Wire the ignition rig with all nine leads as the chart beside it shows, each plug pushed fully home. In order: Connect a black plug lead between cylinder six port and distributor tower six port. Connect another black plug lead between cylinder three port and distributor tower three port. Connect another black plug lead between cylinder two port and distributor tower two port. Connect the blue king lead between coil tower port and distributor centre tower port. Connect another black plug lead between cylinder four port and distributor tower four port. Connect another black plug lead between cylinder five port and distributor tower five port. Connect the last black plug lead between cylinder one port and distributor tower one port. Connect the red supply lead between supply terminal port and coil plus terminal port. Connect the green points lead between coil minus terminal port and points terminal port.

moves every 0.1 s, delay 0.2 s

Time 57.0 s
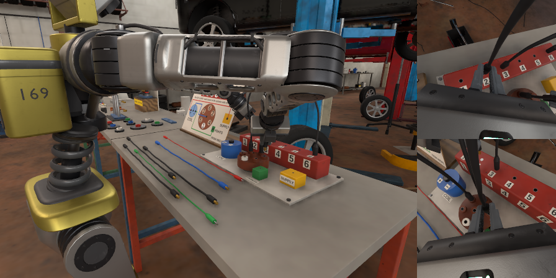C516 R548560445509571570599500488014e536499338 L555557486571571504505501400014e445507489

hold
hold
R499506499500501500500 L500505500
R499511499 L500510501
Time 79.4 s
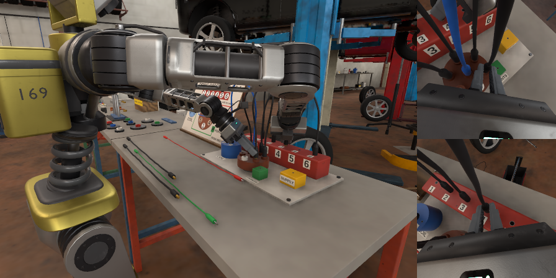C516 R571564461521569569596500471014e538501360 L539568439569570479471500404013e441519489

R500518499 L499518501
R500510499 L500510501
R500502500 L501503500
R500501500 L501501500
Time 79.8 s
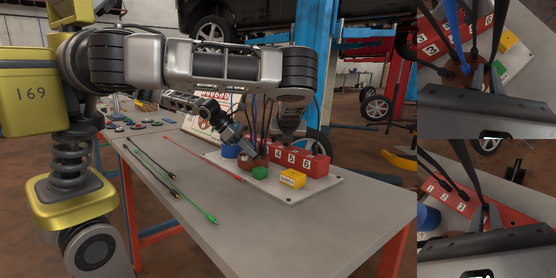C516 R571565461522568570596499471014e538502360 L539569439570568479471501404014e441521488

hold
hold
R500500500499500500510 L500501501500500500510
hold
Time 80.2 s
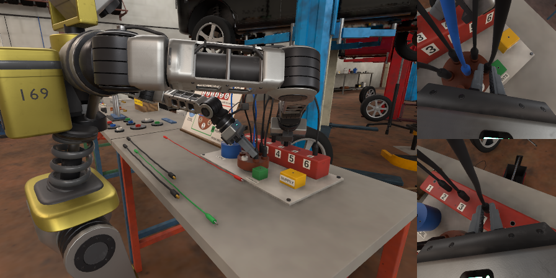C516 R572565461521570568596500471014e538502360 L539569439568571479471500404013e442520488

R500499500500500500500 L500500500
hold
R500499498 L498498500
R498498494 L494497502
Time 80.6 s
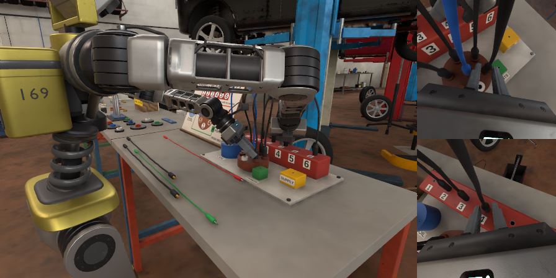C516 R571566461521571568596500471024e538502360 L539569439568571479471500404023e441520488

R494494484499499500500 L484494507501500502500e490492513
R489489470496497500500 L469490514504502504500e483484522
R482490461492495499500e500483467 L456492523507504508500
R475495459489492499500 L449500532510505513500
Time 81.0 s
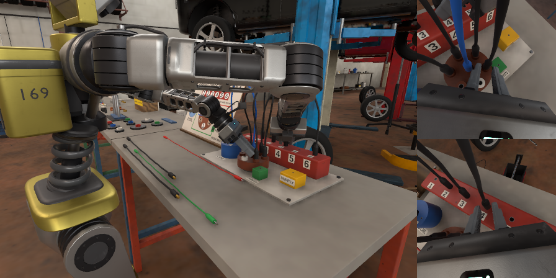C516 R570564458520571568596500471024e538500356 L536568441567571480471500404023e439518491

R470500462487490500500 L446505538512506515500
R467504466486490499500 L445508541513507516500
R464505472485490499500 L445508542513506516500
R461505478484490498500e499489499 L445508543512506516500e469479516
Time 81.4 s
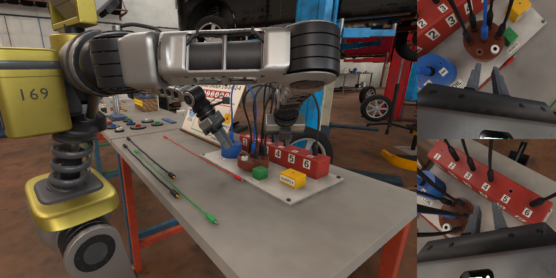C516 R560561441515580558598495482024e537495342 L516566454554583487464509407023e428509503

R459506483483491498500 L444508543512506517500
R457506489482492498500 L444507542512506516500
R455507493482492497503 L444506542511506516500
R454506497483492497500 L444505543511505516500e469488507
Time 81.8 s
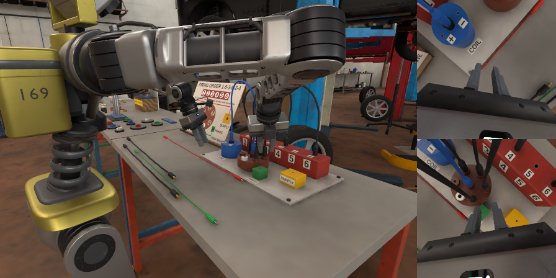C516 R546563432510590543599491496024e537491341 L495569470536593498454516413023e415501510

R455506500483492497500 L444505543511505516500e468488506
R455506502482492497500 L444505543510505516500e468491504
R456506503483493497500 L444505544510504516503
R457507503483493497500 L445504544510504516500
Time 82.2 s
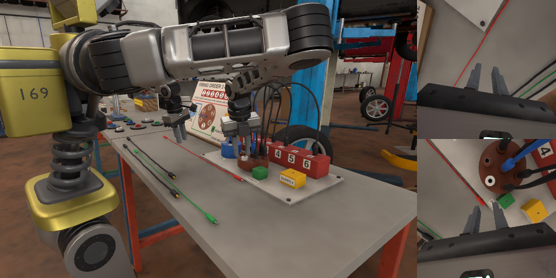C516 R524566430510598517598488512027e538487356 L469571491512598514442519421023e400496514

R458507503483492497500 L445504543510505516500
R459506503484492497500e479500555 L445503544510505516500e471495498
R460506503484492497500 L445502543510505516500e472496496
R461505503484492496500 L445500542510505515500e468498495
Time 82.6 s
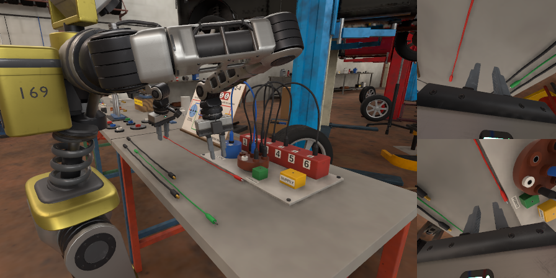C516 R505569432514599493596488527027e534486381 L446573510492595529433516428026e386495514

R460505504483492496500 L445499541509506515500e465507493
R460505504483492496500 L444499541509506515500e464508490
R461506503483492496500 L444500539509506515500e465510487
R464505504484493496500 L447498538509507513500
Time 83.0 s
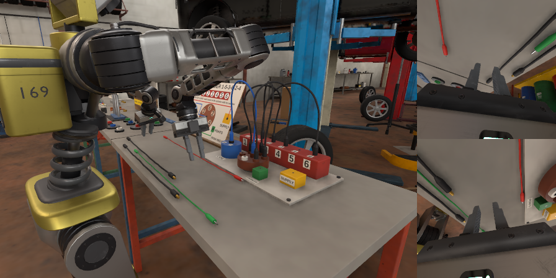C516 R488571434522593471591492540027e522488403 L422573529475587543424510436026e372494512

R468507503487494496500 L455500532507506511500
R476508502490495497500 L467503523505504508500
R486508501494497499500 L480505514504503505500
R494507501497498500500 L490505507
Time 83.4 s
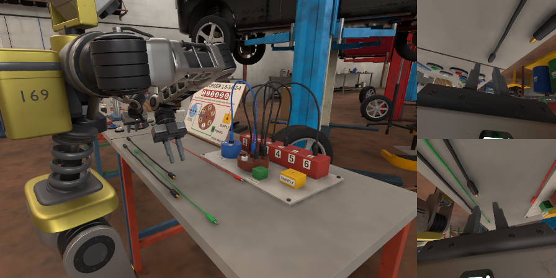C516 R474573435530584454586497550027e505496419 L402573544465576555418503443026e357498507

R498505500 L497504502501500501500
L500502500
hold
hold
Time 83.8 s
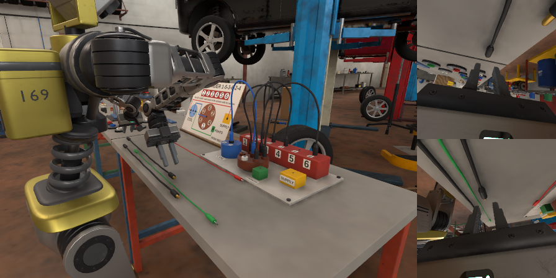C516 R468576436533579448584500554027e499500423 L395575549462571559416500446026e355498506

R501507499500501499496 L499507501
R501514498 L499515502
R500517498 L499519502
R500516499 L499518501500501500500
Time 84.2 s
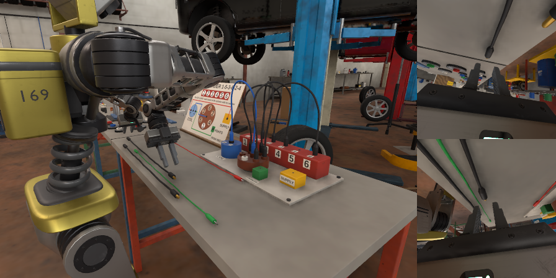C516 R469577436533579448584500554023e499501423 L394576549462571559416500446026e356499506

R500514500 L499515500
R500511500 L500511499
R500507500e500509498 L500507500
R500504500e502510497 L500504500e501504500
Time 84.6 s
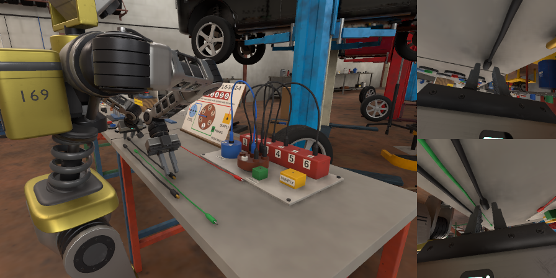C516 R469584435533579448584499554023e498505423 L394584550462571560416500446026e359500508

hold
hold
R501502500500500500478 L500502500499500500473
hold
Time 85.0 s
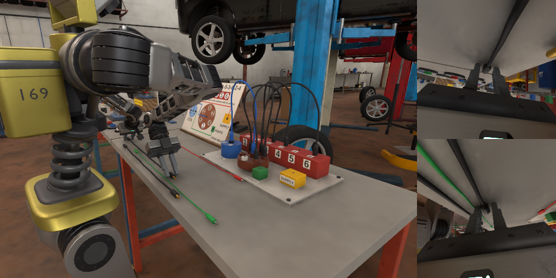C516 R469586435534579448584499554023e498508422 L394586550462570560416500446027e360501508

hold
L499502500500500500500
hold
hold
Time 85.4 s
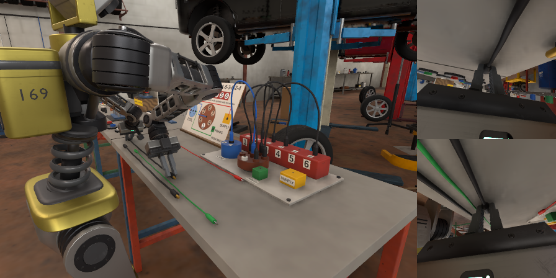C516 R468586435533578448584500554014e498508422 L394586550462570560416500446014e360501508

R502498501502500500500 L500498500499500499500
R505492500504501500500 L502493499498499498500
R515483499508504501500 L513485493496496495500
R527477497513506503500 L524480487493494491500
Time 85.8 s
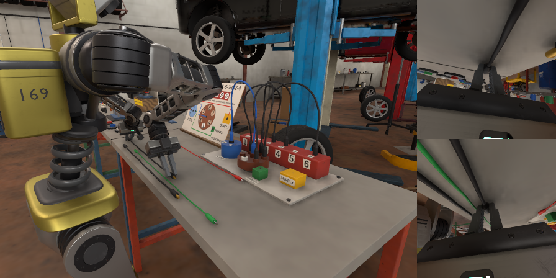C516 R469586435533579448584499554014e498508422 L394585550462571560416500446014e359501508

R540479496518508504500 L535484481490493488500
R548484495521510504500 L543489477489492486500
R551487494522511504500 L548493474489491485500
R553488494521510504500 L550495472489491484500
